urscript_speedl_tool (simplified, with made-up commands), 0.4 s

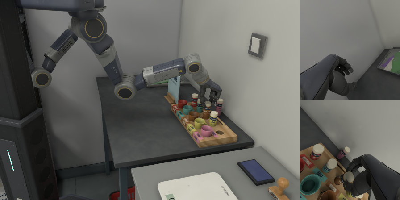R 277 485 971, 3 100 -5, 88 0 47, 24, tips 15 26 124, 24 66 125, 6 65 125, -10 43 56, -22 42 51. L -249 339 1373, 31 89 34, -20 41 -89, 28, tips 15 -25 125, 21 -68 126, 4 -68 125, -12 -69 121, -27 -71 109. Base. Camera 1451, 1 44 90, 100 -3 0

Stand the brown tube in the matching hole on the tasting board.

right: speedl(in_tool([0.002, -0.001, 0.025, 0.00, 0.00, 0.00]), a=5)
right: rq_move(230)
right: set_thumb([0.000, 0.000, 0.000])
right: set_index([0.000, 0.000, 0.000])
right: set_middle([0.000, 0.000, 0.000])
right: set_ring([0.000, 0.000, 0.000])
right: set_little([0.000, 0.000, 0.000])
left: speedl(in_tool([0.000, 0.000, 0.000, 0.00, 0.00, 0.00]), a=5)
left: rq_move(180)
left: set_thumb([0.000, 0.000, 0.000])
left: set_index([0.000, 0.000, 0.000])
left: set_middle([0.000, 0.000, 0.000])
left: set_ring([0.000, 0.000, 0.000])
left: set_little([0.000, 0.000, 0.000])
set_base([0.000, 0.000, 0.000])
